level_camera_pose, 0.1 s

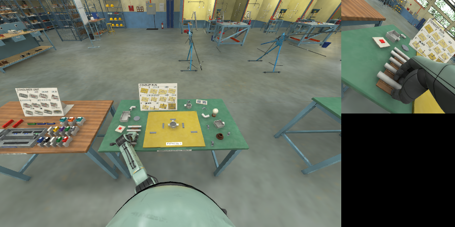R -328 872 517, 0 100 0, -2 0 100, 27, tips 20 33 149, 31 79 150, 8 78 149, -13 49 80. Base. Head 0 45. Camera 891, 0 71 71, 100 0 0
R418718379500600500498500600027t500500500i500500500m500500500r500500500 B500500500 E500500

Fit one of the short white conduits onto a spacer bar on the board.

R418718379500600500497500600021t500504500i500495500m500498501
